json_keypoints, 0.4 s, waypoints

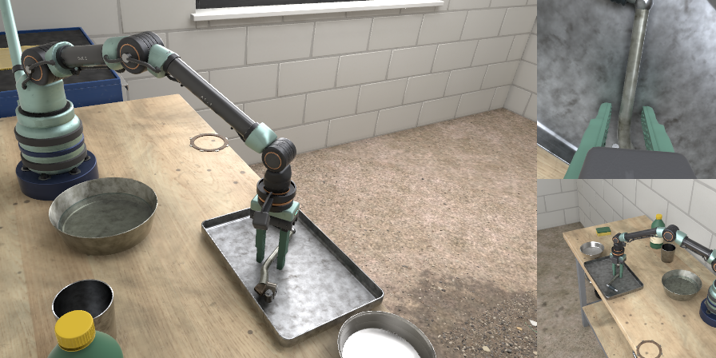R 313 -476 17, 0 -1 -100, 60 -80 1, 32. Camera -48 -1026 619, 45 72 -54, 87 -49 7
{"arm": {"points": [312.8, -475.5, 137.2, 297.8, -455.6, 17.0, 329.0, -497.1, 17.4]}}

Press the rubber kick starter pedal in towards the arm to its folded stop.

{"arm": {"points": [335.0, -453.8, 162.9, 307.4, -417.3, 42.8, 362.8, -490.7, 43.0]}}
